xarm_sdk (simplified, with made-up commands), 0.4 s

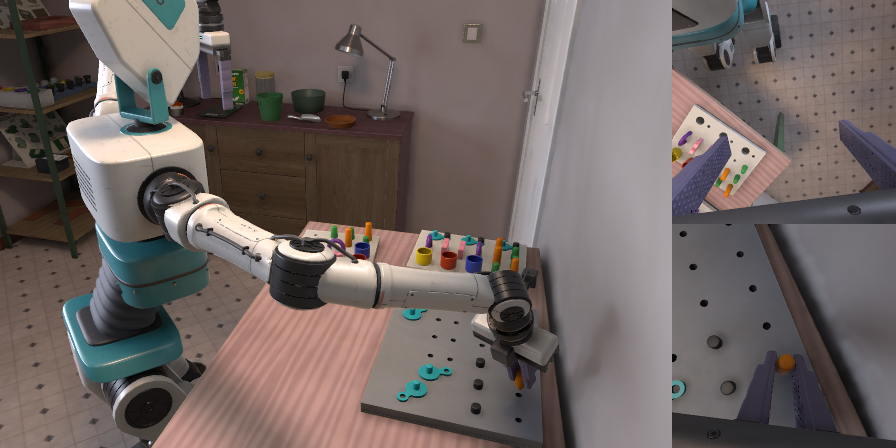R 484 -672 869, 45 9 -89, 19 -98 0, 19. L 309 208 1214, 0 0 -100, 0 100 0, 128. Camera -212 -1112 1555, 50 74 -45, 83 -56 0
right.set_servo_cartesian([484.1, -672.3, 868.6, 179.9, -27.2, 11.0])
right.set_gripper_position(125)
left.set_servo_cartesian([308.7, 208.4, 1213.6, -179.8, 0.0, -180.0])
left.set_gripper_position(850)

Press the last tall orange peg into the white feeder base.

right.set_servo_cartesian([486.6, -619.1, 927.1, 179.8, -27.2, 12.6])
right.set_gripper_position(0)
left.set_servo_cartesian([308.7, 208.5, 1213.6, -179.8, 0.0, -179.9])
